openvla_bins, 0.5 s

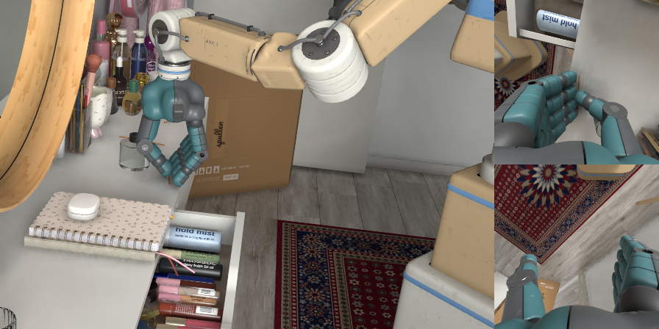R 281 -293 2087, -10 92 39, -74 19 -65, 156, tips 0 -96 181, 43 93 184, 14 93 184, -14 93 184, -43 93 184. L -147 1 1450, -7 92 39, -98 1 -19, 0, tips 0 10 178, 43 -10 183, 14 -10 183, -14 -10 183, -43 -10 183. Camera 605, 11 -92 -39

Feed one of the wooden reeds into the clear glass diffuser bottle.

128 128 128 128 128 128 255 128 128 128 128 128 128 128 128 128 128 128 128 128 128 128 135 127 133 135 67 103 1 128 112 120 128 135 126 128 136 126 128 136 126 128 135 126
